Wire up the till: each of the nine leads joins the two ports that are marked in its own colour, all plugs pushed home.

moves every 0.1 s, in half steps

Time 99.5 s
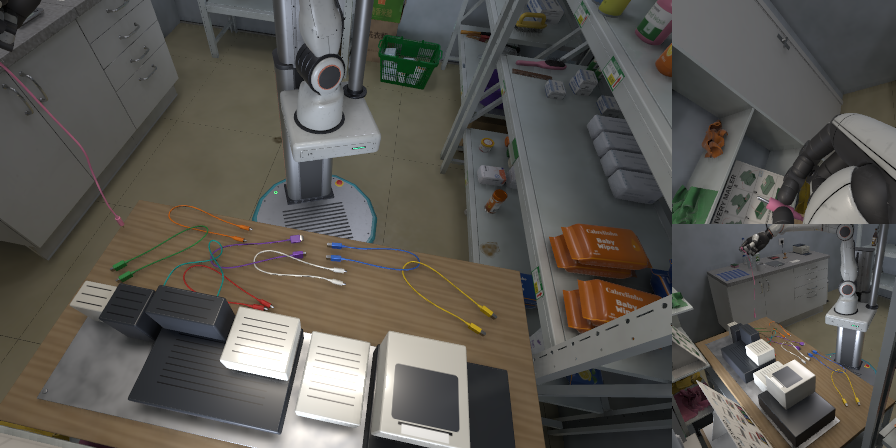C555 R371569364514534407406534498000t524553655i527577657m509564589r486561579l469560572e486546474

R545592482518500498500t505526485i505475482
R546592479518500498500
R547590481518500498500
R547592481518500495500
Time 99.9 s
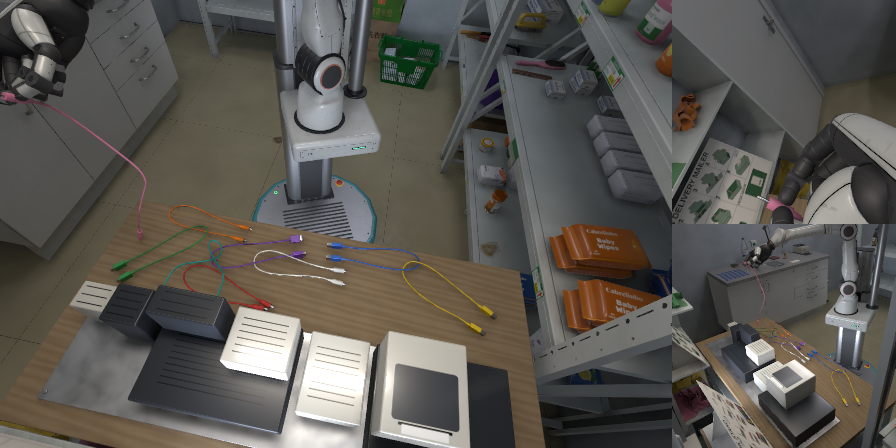C555 R380590360515545412407536503000t525553655i526577657m509564589r486561579l469560572e489545476

R547592481521500496500t504525486i506476484r500500499
R546590479521500496500i506476483
R548592478521500496500t504526485i506475482
R549594479521498496500t504525486i506476484
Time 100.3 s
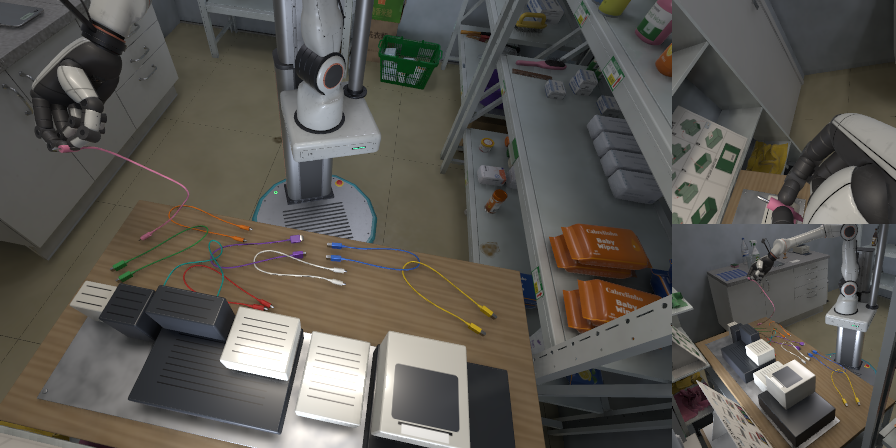C555 R391611355516557419408538508000t525553655i526577657m509564589r486561579l469560572e490546475

R549590479519498497500t503520489i504480487m500500499
R547590481521500498500t503517491i504483489l500500499
R549592479522500497500
R548590478521500496500t502513494i503486492
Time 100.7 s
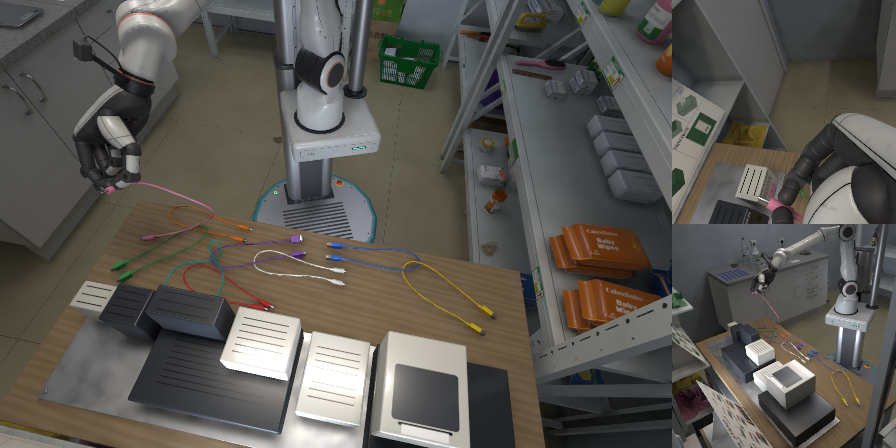C555 R401632351518568429409538513000t525553655i526577657m509564588r486561579l468560571e487546471

R546588479519500497500l501500500
R546590479519500497500t502512494i503488492
R548592478519500497500l501500501
R548590478519500497500t502513493i501486491m500500501
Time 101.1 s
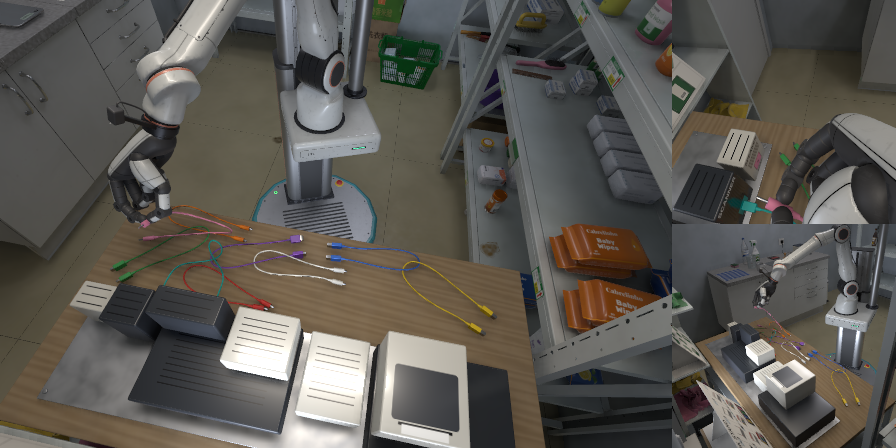C555 R410649347520576438409539518000t525553655i528577657m509564588r486561579l468560571e483548463

R548592478519500497500i501487492
R545588477517500496500i501486492
R547592476517500496500i501487492
R547592476515500497500
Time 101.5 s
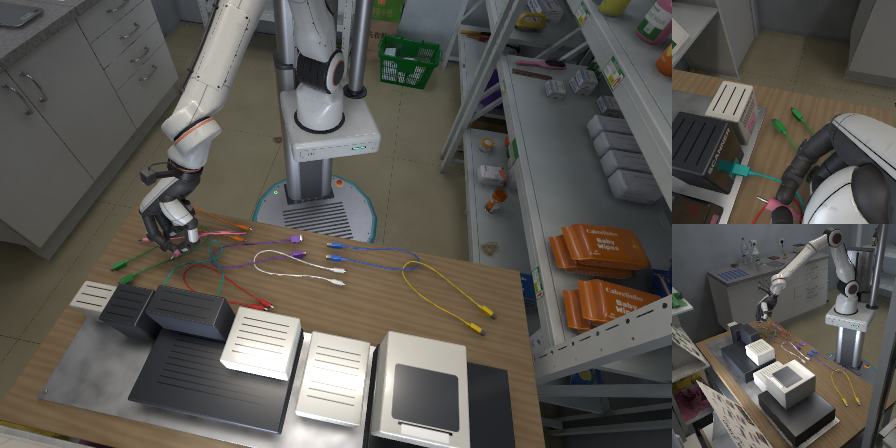C555 R421673342522583450411538524000t525553655i528577657m509564589r486561579l468560572e480552450

R544588476513500498500i501486492
R541592475511500498500t502516492i501484490
R535588474509500499500t503519490i502481488
R521568474506500498500t503522488i502479486
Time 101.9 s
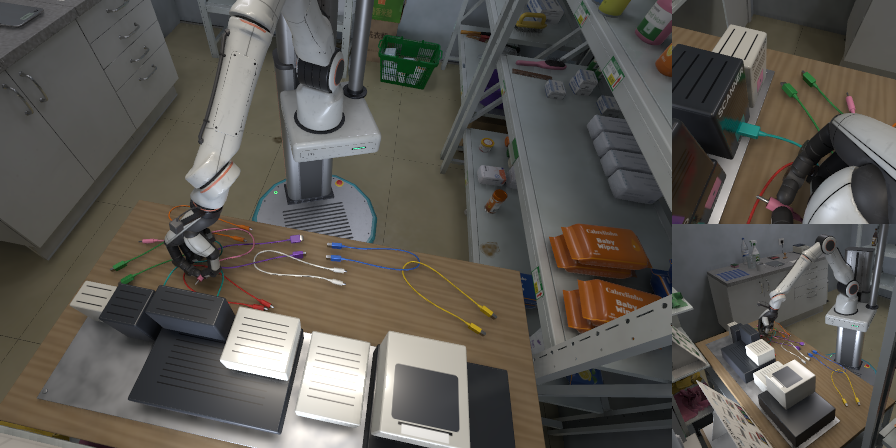C555 R430692336524587457411537527000t525553655i526577657m509564589r486561579l468560572e477559436

R505544475t504524486i504477484
R497520485t505527484i506475482
hold
Rt504525486i505476484
